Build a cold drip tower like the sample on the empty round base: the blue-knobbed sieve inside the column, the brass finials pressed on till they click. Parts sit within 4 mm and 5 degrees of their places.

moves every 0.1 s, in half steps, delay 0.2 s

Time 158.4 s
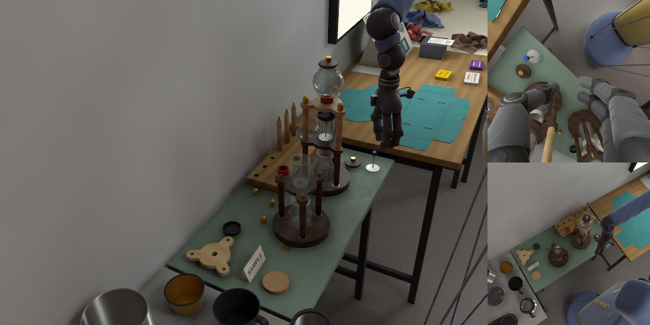C534 R593698566500600494514494401032t500472676i515526678m485527678e653561648

R501544596500522500500e570506504
R498544577500518500500
R499544556500514500500
R498540530
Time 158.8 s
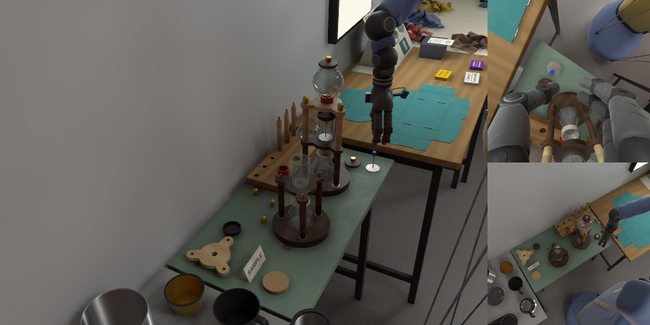C534 R594709587500600493496493400032t500472676i515526678m485527678e667564648

R501532508
R501518497
hold
hold
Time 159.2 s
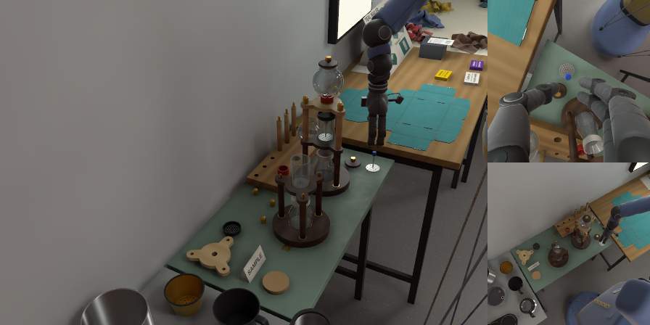C534 R594717593500600493492493401032t500472676i515526678m485527678e668568648

hold
R499506496t500503500i500496500m500495500
R499518496t500504500i500495500m500494500
R499530498500502500500t500504500
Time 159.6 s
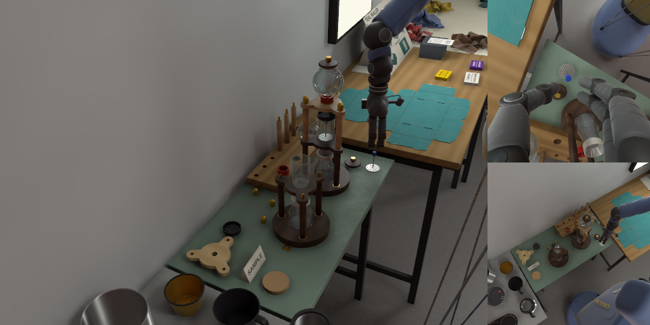C534 R594718593500600493492493401032t500472676i515526678m485527678e667568648

R499536498t500504500i500495500m500494500
R499530498t500504500i500495500m500494500
R501520496t500504500i500495500m500494500e491506499
R501510496t500504500i500495500m500494499
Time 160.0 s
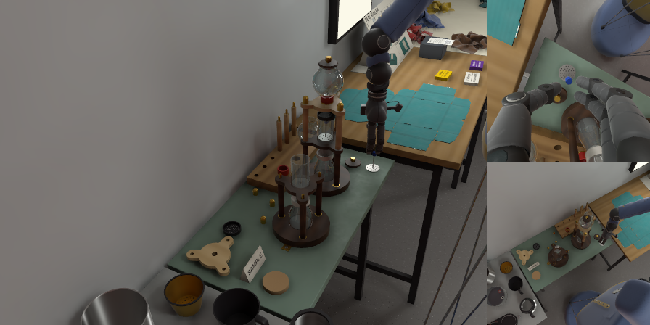C534 R594725593500600493491493401021t500477676i515521678m485520678e665572648

Rt500504500i500495500m500494499
Rt500504500i500495500m500495500
Rt500504500i500495500m500495500
Rt500504500i500495500m500496500
